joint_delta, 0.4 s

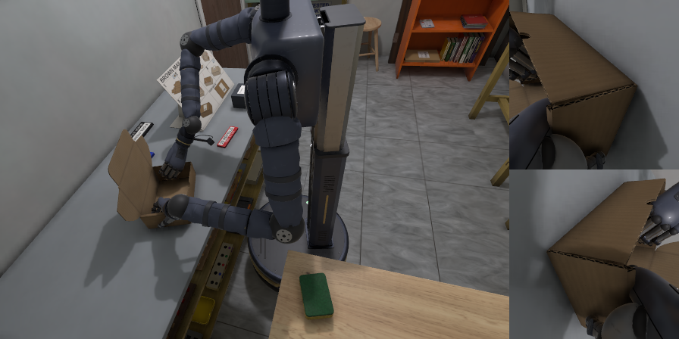R joints 76 21 -128 98 -6 -35 33, 512 -8 794, 73 -8 -68, -6 98 -18, 11, tips 14 46 120, 20 74 125, 3 71 125, -13 68 121, -27 71 109. L joints -7 23 -9 107 39 -51 -95, 489 230 783, 69 24 -68, -11 97 23, 5, tips 14 -39 122, 21 -60 124, 4 -58 124, -12 -56 120, -27 -60 109. Torso joints 744. Base. Camera 53 734 1583, 10 -67 -73, -99 -2 -12

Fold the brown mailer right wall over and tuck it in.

R480491503475490510501489t509527484i500484496m501490497r500498500l500500500 L497498497490500516489495t503481492i500508497m501504499r500501500l500500500 T499 B500500500
